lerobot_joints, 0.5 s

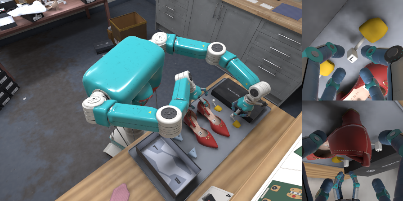R joints 105 11 -82 100 64 -73 51, 392 146 124, 47 29 -84, 30 84 45, 88, tips 0 -51 123, 51 0 123, 0 51 123, -51 0 123. L joints 91 34 -83 47 -79 90 11, 605 215 83, -9 2 -100, 94 -33 -9, 33, tips 0 24 123, 23 0 123, 0 -23 123, -23 0 123. Torso joints 369. Base. Camera 464 -510 925, -31 51 -80, 86 52 0
{"right_j1.pos": 105.1, "right_j2.pos": 11.5, "right_j3.pos": -81.7, "right_j4.pos": 99.6, "right_j5.pos": 63.8, "right_j6.pos": -73.0, "right_j7.pos": 50.9, "right_grip.pos": 70, "right_thumb_x.pos": 0.0, "right_thumb_y.pos": -51.0, "right_thumb_z.pos": 123.3, "right_index_x.pos": 50.6, "right_index_y.pos": 0.0, "right_index_z.pos": 123.3, "right_middle_x.pos": 0.0, "right_middle_y.pos": 50.6, "right_middle_z.pos": 123.3, "right_ring_x.pos": -50.6, "right_ring_y.pos": 0.0, "right_ring_z.pos": 123.3, "left_j1.pos": 91.4, "left_j2.pos": 33.9, "left_j3.pos": -83.0, "left_j4.pos": 46.9, "left_j5.pos": -79.3, "left_j6.pos": 89.9, "left_j7.pos": 11.2, "left_grip.pos": 27, "left_thumb_x.pos": 0.0, "left_thumb_y.pos": 23.8, "left_thumb_z.pos": 123.2, "left_index_x.pos": 23.1, "left_index_y.pos": 0.0, "left_index_z.pos": 123.2, "left_middle_x.pos": 0.0, "left_middle_y.pos": -23.1, "left_middle_z.pos": 123.2, "left_ring_x.pos": -23.1, "left_ring_y.pos": 0.0, "left_ring_z.pos": 123.2, "t1.pos": 369.5, "forward.pos": 0.0, "left.pos": 0.0, "turn_left.pos": 0.0}

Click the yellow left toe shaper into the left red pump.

{"right_j1.pos": 100.9, "right_j2.pos": 7.3, "right_j3.pos": -86.0, "right_j4.pos": 91.2, "right_j5.pos": 59.7, "right_j6.pos": -67.9, "right_j7.pos": 48.2, "right_grip.pos": 70, "right_thumb_x.pos": 0.0, "right_thumb_y.pos": -50.9, "right_thumb_z.pos": 123.3, "right_index_x.pos": 51.2, "right_index_y.pos": 0.0, "right_index_z.pos": 123.0, "right_middle_x.pos": 0.0, "right_middle_y.pos": 51.2, "right_middle_z.pos": 123.1, "right_ring_x.pos": -51.2, "right_ring_y.pos": 0.0, "right_ring_z.pos": 123.0, "left_j1.pos": 88.9, "left_j2.pos": 35.2, "left_j3.pos": -84.0, "left_j4.pos": 53.1, "left_j5.pos": -80.6, "left_j6.pos": 86.8, "left_j7.pos": 15.5, "left_grip.pos": 14, "left_thumb_x.pos": 0.0, "left_thumb_y.pos": 19.4, "left_thumb_z.pos": 123.4, "left_index_x.pos": 19.4, "left_index_y.pos": 0.0, "left_index_z.pos": 123.6, "left_middle_x.pos": 0.0, "left_middle_y.pos": -19.4, "left_middle_z.pos": 123.6, "left_ring_x.pos": -19.4, "left_ring_y.pos": 0.0, "left_ring_z.pos": 123.6, "t1.pos": 370.9, "forward.pos": -0.1, "left.pos": 0.0, "turn_left.pos": 0.0}
